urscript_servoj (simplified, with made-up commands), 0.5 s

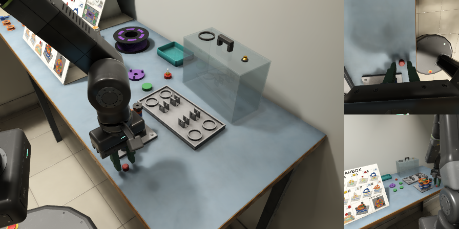R joints 6 34 110 0 36 63, 420 -106 29, 0 0 -100, -94 -35 0, 27. Torso joints 458. Base. Camera 407 -542 567, 22 70 -68, 95 -31 -1
servoj([0.1131, 0.5909, 1.9227, 0.0013, 0.6276, 1.0953])
rq_move(193)
set_torso([0.458])
set_base([0.000, 0.000, 0.0000])

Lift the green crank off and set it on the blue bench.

servoj([0.0323, 0.3817, 1.8533, 0.0010, 0.9063, 1.1764])
rq_move(172)
